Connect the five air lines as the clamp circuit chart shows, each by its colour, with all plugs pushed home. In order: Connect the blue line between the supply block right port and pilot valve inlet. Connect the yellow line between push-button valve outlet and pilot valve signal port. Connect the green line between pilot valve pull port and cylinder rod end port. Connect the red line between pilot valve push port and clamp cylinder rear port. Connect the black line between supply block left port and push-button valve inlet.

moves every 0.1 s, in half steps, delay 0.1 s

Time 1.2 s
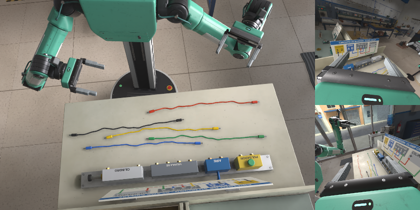C565 R439712375596525484485497401110e339771415 L562697386451525417413495549110e598772457

R498458503e500460500 L498458503e500460500
R498458503e500460500 L498458503e500460500
R498462503e501464503 L498462503e497464501
R498472503e500470507 L498472503e492474502
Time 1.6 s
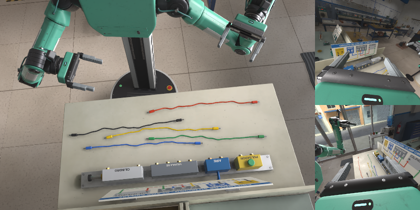C565 R439702375596525484485497401110e339762415 L563688386451526417413495549110e598763457

R498486503e500484507 L498484503e493486503
hold
hold
hold
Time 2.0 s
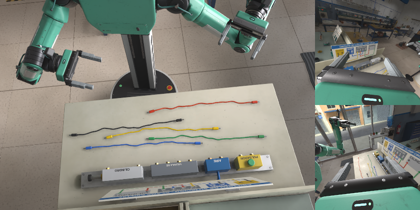C565 R439702375596525484485497401110e339760417 L563687386451525417413495549110e597762457

hold
hold
B497504503
B489514509
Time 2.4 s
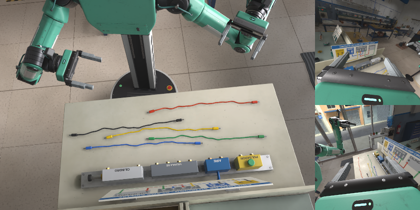C565 R440702375596524485485497401110e340760416 L564687387452526416413495549110e598762458

B480525516
B472535522
R516494511 B467541526
B464543528
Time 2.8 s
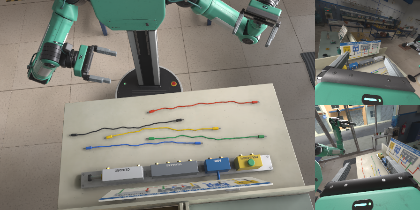C565 R467701388597525492493497400110e360760420 L589687408458525413410495542110e615762478

B465542527
B470537524
B477528519
B486518512
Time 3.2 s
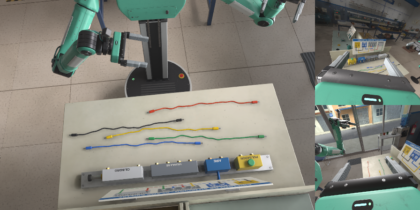C565 R489701399597525498499497400110e383760426 L610687427463525411407495537110e633761502

B495507505
hold
hold
hold
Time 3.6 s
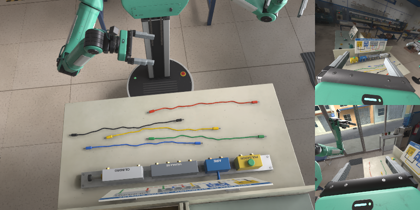C565 R489702399597524499499498400110e385760426 L610687428464526410407495536110e635761505

hold
hold
hold
hold
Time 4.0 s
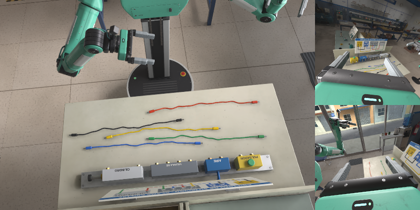C565 R491701400597525499500497400110e385760426 L612687429464525410407495536110e635762505

hold
hold
R492504502507500497460 L488496499503506499460
R484510501515498496460 L478494492506514502460
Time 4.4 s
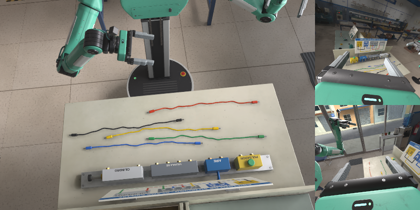C565 R490702400597524500500501400095e385761427 L610687428461527412408494539100e635761505

R475516497522498493460 L466492482508522503460
R468522493527500489460 L457488475509528504460
R465526491531500487466 L450484470510530507463
R464524492533500487500 L447480468513532509500
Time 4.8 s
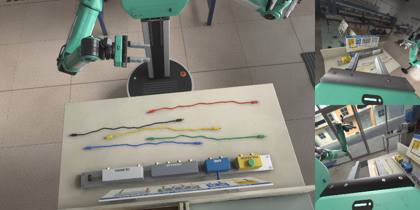C565 R484707398599516504501519402033e382767434 L602685422445531422417488554033e640752503

R467524492535500485500 L445478467514532515500
R467524492533502484500 L446476465514528519500
R466524489533502484500 L447474464514526522500
R466524489531504483500 L449472465512522525500
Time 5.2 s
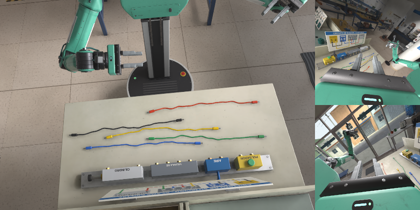C565 R476713395600501505504546411033e380775444 L589680413423529443436468570033e646739500

R466524489531504483500 L452470467508520530500
R465524488531504483500 L454468471505518532500
R466524486530506482500e508536549 L460468473501514534500
R466524486531508480500 L464470475501512534500
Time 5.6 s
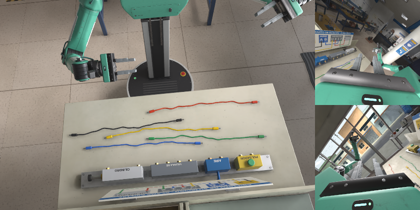C565 R470718392599488501508563423033e380783455 L581674407413513453453453575033e645736492

R467522485531508480500 L468472476502512536500
R467524485531508480500 L469474474502512536500
R465526483529510479500 L469476471502510536500e461550440
R465526481526512479500 L468480468502508536500e459550443
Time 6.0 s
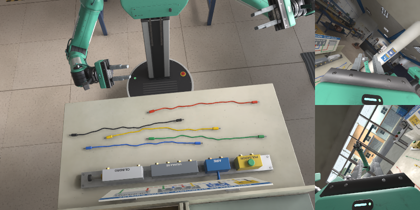C565 R463724388596473489515578439033e381789467 L574669400409489461474442577033e639745480

R465526481526514479500 L469486464504506537500
R465528481526514479500 L471490461506504538500
R463528480526516479500 L472496456507502536500
R463530480526518479500 L470504452509498536500
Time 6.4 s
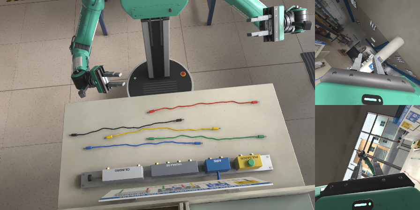C565 R455731383588463472522586454033e384795478 L568667390414466463494434575033e629755471

R463532477524520480500 L469514447509494536500
R461534476521520480500 L468522444509492536500
R460536473521522480500 L468532441512488532500
R460538473521526483500 L470542438513484531500
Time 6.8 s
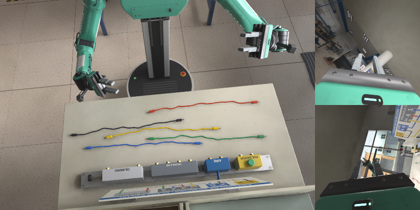C565 R446739377576456452529589465033e389799488 L561673377428448454508428569033e619766466

R460538473519530486500 L471550439514482529500
R462540471518530488500e533514533 L470556441514478526500
R462542471517532490500e534512528 L472564442515476525500
R462542471515534493500 L475570441516474523500
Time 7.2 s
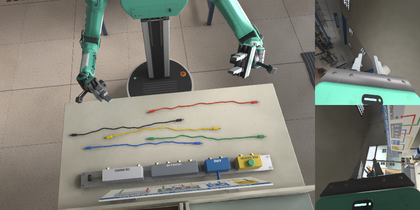C565 R438748371558458430530591471033e395802497 L555686363448441439513423563033e608776465

R462542471512534496500 L477574445516472519500
R464540471512534501500 L479578449519470515500
R468540473511536502500 L481580453520470514500
R468540476509536504500 L483580457520472509500
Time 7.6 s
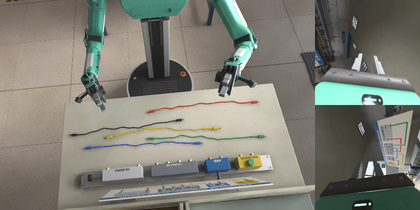C565 R429758364537465414523593472033e399803500 L550703352471445422510417555033e606778466

R468540476509534508500 L484582460523472506500
R470536477509534511500 L484580463525472505500
R473536476511534512500 L482580466528472502500
R473536479511534512500 L482578470527474499500
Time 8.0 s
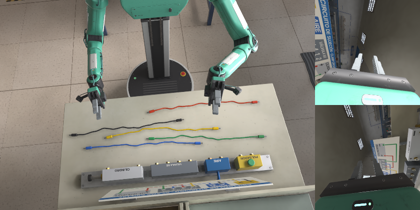C565 R423767358516474405508596475033e393801499 L546722343491460409503408540033e604777462

R472536481511532515500 L484576474527476496500
R476536481513530516500 L489576478528476495500
R481534482515528517500 L491574482529478493500
R482532483516528519500 L490574483530480492500
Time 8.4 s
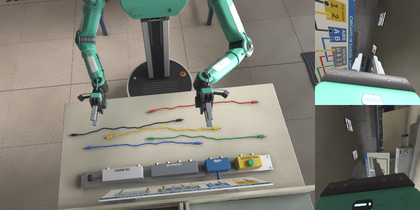C565 R418775354495484401491598484033e386798493 L543740337507480402493402519033e598778458

R481528485519526518500 L490570486531480490500
R481530485522526518500 L491568489531482490500
R483528486522524518500 L490566493531482490500
R485528487523522516500 L492566494531482487500e470498477
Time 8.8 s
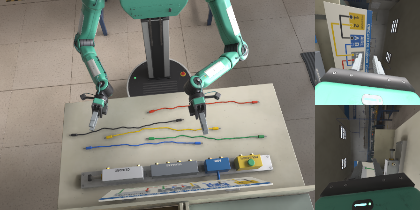C565 R413782350477497403476597503033e386797486 L541755335521503402484401494033e591779454

R486526488525520517500 L493564495531484487500
R488526489526520518500 L494562498531484487500
R487524491526520518500 L494560501531486487500
R487524491528518516500 L494556501532486485500
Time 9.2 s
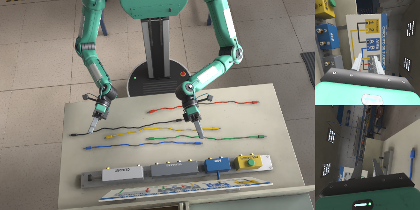C565 R410788347462512408465590527033e389797479 L539770334533522408476408469033e584779449

R487522491528516516500 L497554505532486485500
R488524492529516515500 L497552508531486487500
R490522493530516513500 L497552508532486485500
R490522493530514513500 L497548508532488485500
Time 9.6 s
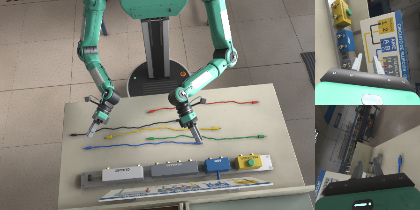C565 R407795345447528420460575553033e394797471 L539784335548540422470424442033e575779445

R490522493530514513500 L498546511533488487500
R491520496531514512500 L498544513533488487500
R491518496531512512500 L499542516531488487500
R492516497533512513500 L500540517531488487500
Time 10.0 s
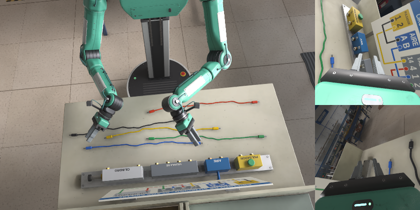C565 R405799343438539432460559570033e399795463 L538792337558551436469441425033e567777441

R492516497534512511500 L500538517532488488500
R491516499532512510500 L499534519532488488500
R493516500533512508500 L500532522532486488500
R494514501534512507500 L500530522532486488500
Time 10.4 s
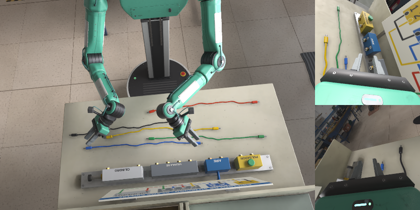C565 R403804343429550450463535586033e404792454 L538801341569558456473465410033e559775437

R496512502534512507500 L501526523533488487500
R496512502534510507500 L503520524533488487500
R496508502530508506500 L501516523527490489500
R498506503523508506500 L501512520521492490500
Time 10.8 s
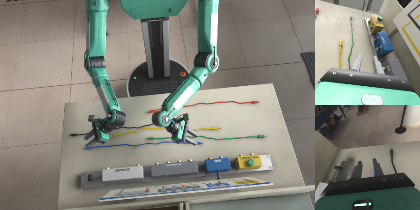C565 R402807342423556469469510595033e409788445 L538806345577559477479490403033e550771433

R498504503517506504500 L501508516517492492500
R498500503512504503500 L502504511512494496500
R501498503506502502500
hold
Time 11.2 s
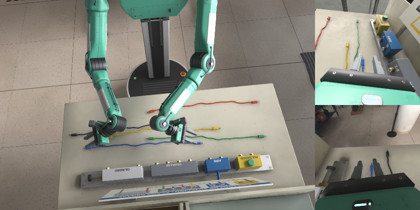C565 R401808343421557478473500596033e411786441 L538808347581557486483500402033e547769432

L501498503500500500500
hold
hold
hold
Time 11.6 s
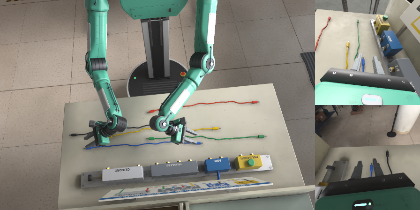C565 R401808343421557477472500596033e411786441 L538808347581557486483500402033e546769432

R501498503
L504496505
R501496506 L505496506
hold
hold
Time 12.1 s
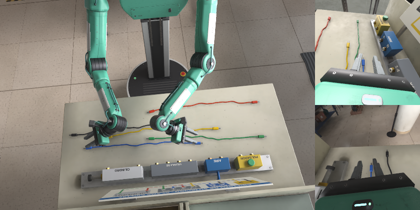C565 R401807343421557477472500596033e411786442 L539807347581557486483500402033e547769432

hold
R499516502500500500497 L505518503500502500497
R496536502 L509538504
R493550503 L513552506500502500500
R492556502 L513558506500504500500
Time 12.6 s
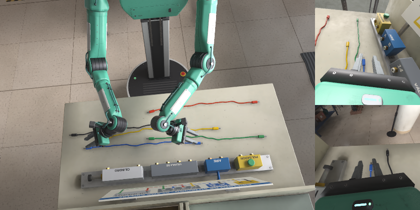C565 R400815343421557478473500596030e411787443 L540815348581557485482500402030e547771433

R491560503 L513560506
R493556503 L513558506498502499500
R496544502 L510548507
R498532503 L507534505
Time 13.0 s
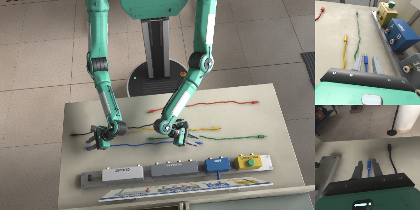C565 R398826343421557478473500596030e412788444 L542827349581557484480500402030e545773435

R499518504 L503520502
R501508503 L502510501
R502502501 L501502503
hold
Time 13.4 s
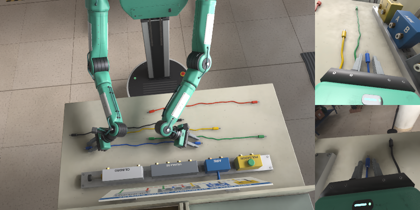C565 R398831343421557477473500596030e413788444 L543831348581556483480500402030e543773435

hold
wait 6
R501500503
R501504503
hold
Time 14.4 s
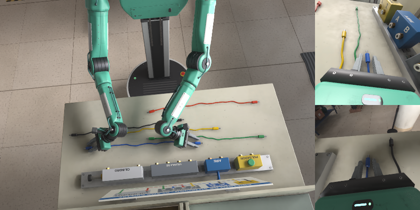C565 R398831343421557477473500596030e413788444 L543831348581556483480500402030e543773435

R502502501
L502500504501500503500
hold
hold
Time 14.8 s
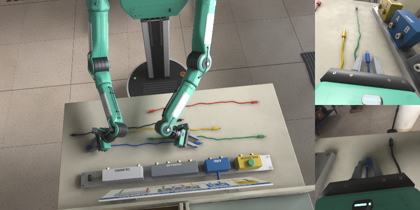C565 R398831343421557478473500596030e413788444 L543831348580557483479500402030e543773435

R502502501499500497470 L501500503500500500470
hold
R500500500 L502502501
hold
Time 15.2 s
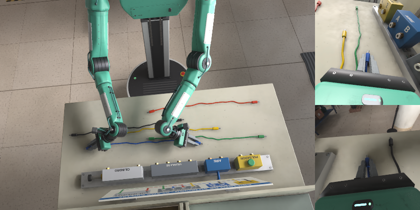C565 R398831343421558478473500596012e413788444 L543831349581557483479500402012e543773435

R500500500
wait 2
R509482501 L502492501
R519460501500498500500 L502482501
R533440501500494500500 L499470502
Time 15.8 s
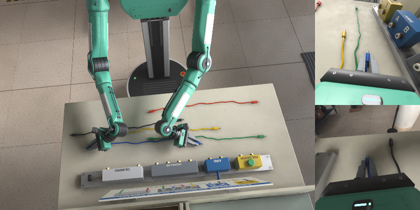C565 R400827343422558477472500596012e413788444 L543829348580557483479500402012e544773435

R548428504499490502500 L498462503
R561428506499480502500 L498458503500506500500
R569436506500470500500 L499458502500514500500
R571446505500466500500 L497462501500522500500
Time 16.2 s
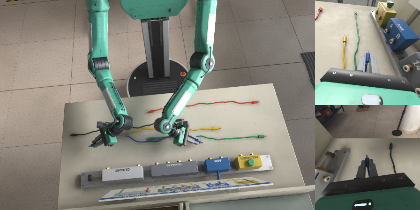C565 R415811343427558463455500589012e412789446 L541820348579557477472500404012e549774436

R571456503500464500500 L498464499500528500500
R572464501500464500500 L500466500498534499500
R575470503500464500500 L500464500498536499500
R577474504499464502500 L503466499500536500500e565500511
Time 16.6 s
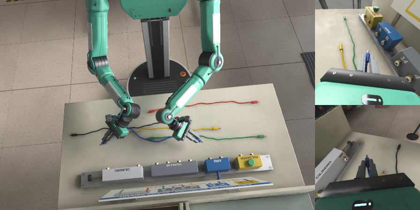C565 R429805343438558446434500576012e411791448 L541814348572557460451500413012e562778440

R578478503499464502500 L504466498500536500500
R579484501500464500500 L504466498500536500500
R579488501498464499500 L504468498500536500500
R579492501498464499500 L511468495500536500500
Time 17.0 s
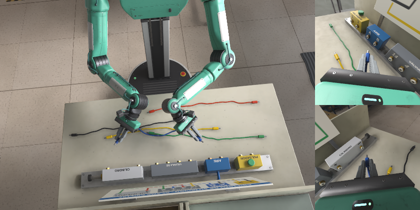C565 R446801343455557431416500555012e411791449 L542807347558557442429500430012e577777443

R580494499500462500500 L517472492500536500500
R579498498500462500500 L522484489498536499500
R579502498501464498500 L525498488498536499500
R580506497501464498500 L522512489500538500500
